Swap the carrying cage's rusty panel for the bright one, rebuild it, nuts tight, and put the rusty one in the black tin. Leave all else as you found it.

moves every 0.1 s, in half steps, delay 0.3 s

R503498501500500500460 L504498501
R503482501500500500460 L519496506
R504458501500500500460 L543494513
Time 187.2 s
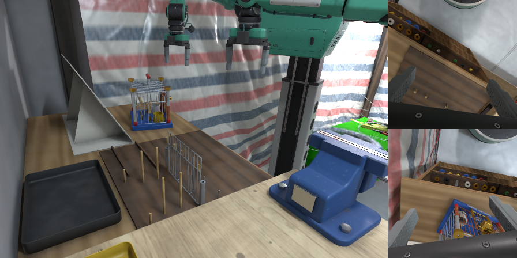C523 R479540544500600500579500439110e488438624 L542532453500600500579500439110e621483404

R504446501500500500461 L570492518
R504448501 L589490524
R504464501 L597488527
R503484501 L595490528
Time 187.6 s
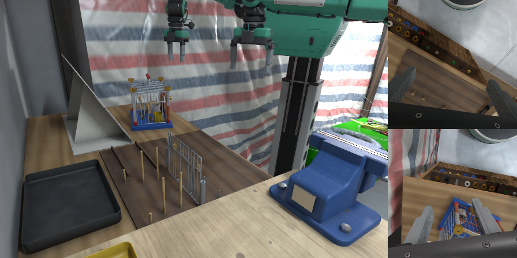C523 R479534544500600500579500439049e490435625 L547531455500600500579500439110e624483403

L595490528
L597488527
L597488527
L595490528
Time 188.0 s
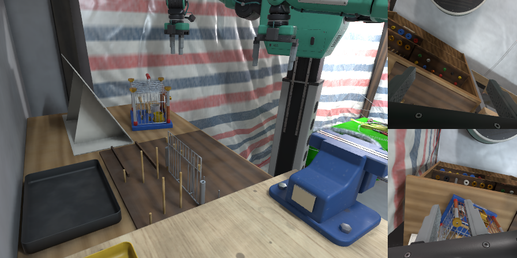C523 R479528544500600500579500439037e493432626 L568529461499600500579501439110e636483399

L583492524
L561494517
L536496511
hold
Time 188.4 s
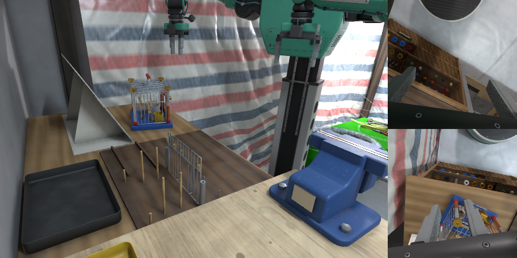C523 R479528544500600500579500439037e493432626 L588527466499600500579501439110e647482396

L504498501
hold
L504498501
hold
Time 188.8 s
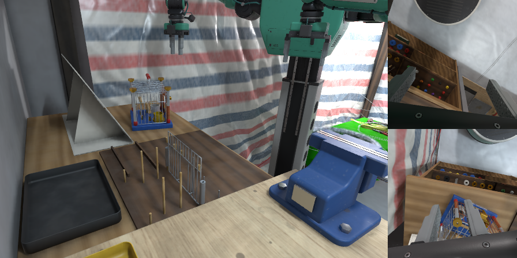C523 R479528544500600500579500439037e493432626 L594526468500600500579501439110e652482396

hold
R505496502 L507498502
R507496502
hold
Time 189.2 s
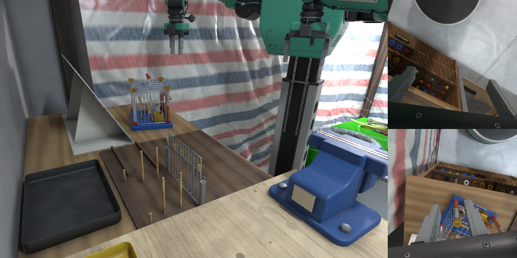C523 R479528544500600500579500439037e493432626 L594526468500600500579500439110e652482396

hold
hold
B501501499
B506506496
B513514492
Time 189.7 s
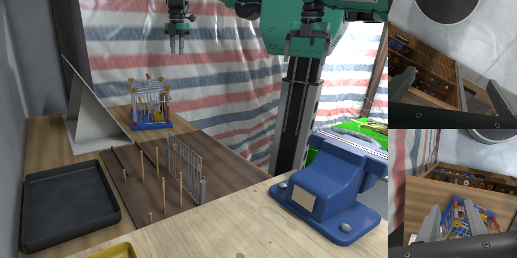C523 R480528544500600500579500439037e493432626 L594526468500600500579500439110e652482396

B520522487
B526529483
B533535479
B538540476
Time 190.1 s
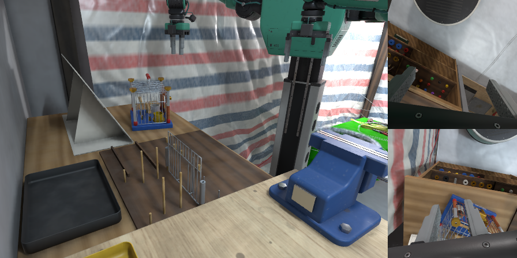C523 R480528542500600500578500437037e495432624 L594526464500600500578500437110e651482391

B541543474
R501498502 B544546472
B546548471
B546548471
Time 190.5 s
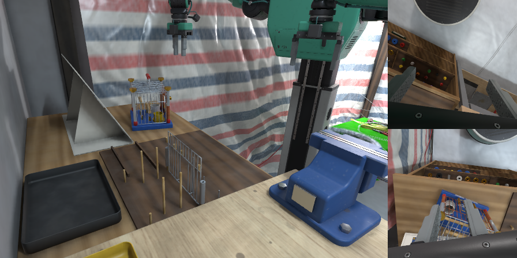C523 R484528529500600500574500432037e503432612 L592526444500600500574500432110e645482370

B546548471
B543545473
B539542475
B535538477
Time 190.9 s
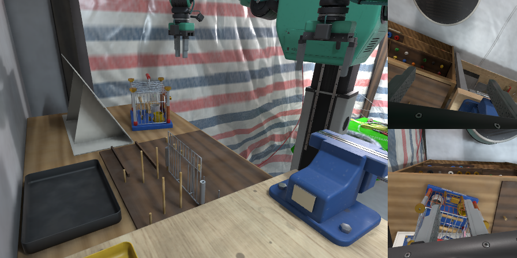C523 R486528513500600500567500426037e513432594 L586526418500600500567500426110e632482341

B530532480
B524525485
B517518490
B509511494
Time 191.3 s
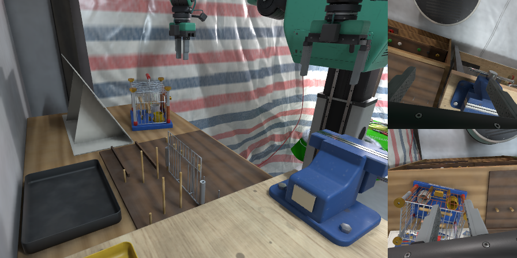C523 R488528499500600500562500421037e521431577 L581526397500600501562501421110e620482316

hold
hold
hold
hold
